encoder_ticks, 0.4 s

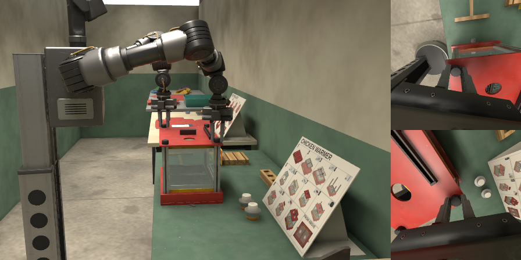R joints 108 16 -117 92 -68 17 -78, 555 -151 259, 0 0 -100, 89 -45 0, 25. L joints 113 27 -115 133 -66 5 75, 398 192 259, 0 0 -100, 89 -45 0, 24. Torso joints 767. Base. Camera 172 -1459 566, 22 96 -20, 98 -22 0
3281,2232,721,3100,1274,2240,1163,25,3331,2359,736,3562,1297,2108,2907,24,767,0,0,2048

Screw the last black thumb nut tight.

3264,2240,751,3096,1246,2225,1728,0,3331,2358,734,3562,1299,2105,2322,0,768,0,0,2048
